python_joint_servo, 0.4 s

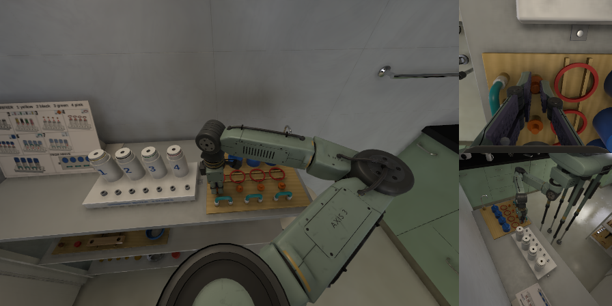R joints 67 97 -82 136 101 -90 -21, 558 12 46, 0 0 -100, 100 0 0, 12. Torso joints 615. Base. Head -5 45. Camera 237 -7 547, 71 -6 -71, -9 -100 0
arm.servo_j([1.161, 1.700, -1.436, 2.367, 1.757, -1.575, -0.359])
arm.gripper.move(0.012)
torso.move(0.615)
base.move(0.000, 0.000, 0.000)
head.move(-0.087, 0.784)

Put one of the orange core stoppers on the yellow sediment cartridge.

arm.servo_j([1.140, 1.748, -1.323, 2.328, 1.870, -1.628, -0.354])
arm.gripper.move(0.000)
